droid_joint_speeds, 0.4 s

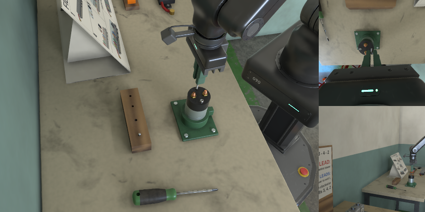R joints 11 23 113 -1 44 -165, 381 -128 154, 0 -1 -100, -42 -91 1, 8. Torso joints 475. Camera 803 160 731, -41 -41 -82, -74 67 4

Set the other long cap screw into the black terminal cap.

[0.00, 0.05, 0.02, 0.00, -0.07, 0.00, 1.00, 0.000]
